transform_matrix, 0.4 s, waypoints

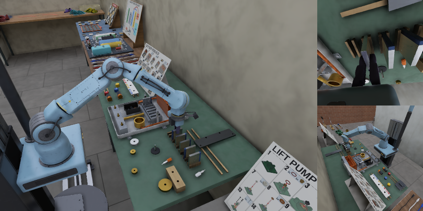R 655 -149 69, 0 0 -100, 0 -100 0, 9. Base. Camera 284 -844 772, 30 77 -57, 92 -38 -3
matrix: 1.000 0.000 -0.004 0.655 0.000 -1.000 0.002 -0.149 -0.004 -0.002 -1.000 0.069; gripper: 0.009
base: 0.000 0.000 0.000

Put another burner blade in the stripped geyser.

matrix: 1.000 0.014 -0.008 0.654 0.014 -1.000 -0.004 -0.146 -0.008 0.004 -1.000 0.091; gripper: 0.000
